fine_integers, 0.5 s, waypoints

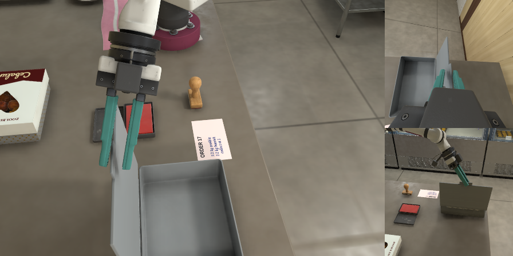R 571 386 243, 59 24 -77, 59 -78 22, 20. Camera 766 674 659, -54 -42 -73, -62 79 0
57086,38629,24329,-27503,-10489,-10664,2006

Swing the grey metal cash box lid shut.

49271,46193,21916,-27609,-14728,-13340,2000
